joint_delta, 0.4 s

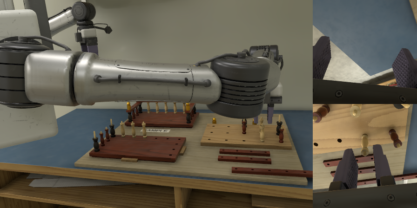R joints 80 32 -81 72 81 -91 -6, 641 -222 98, 0 0 -100, 71 -70 0, 26. L joints 153 85 -127 129 111 -106 46, 321 404 293, 0 0 -100, 0 -100 0, 94. Torso joints 261. Base. Camera 24 -777 379, 43 86 -26, 88 -46 -8

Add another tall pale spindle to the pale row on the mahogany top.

R465496495488479533493500 L500500500500500501500500 B500500500
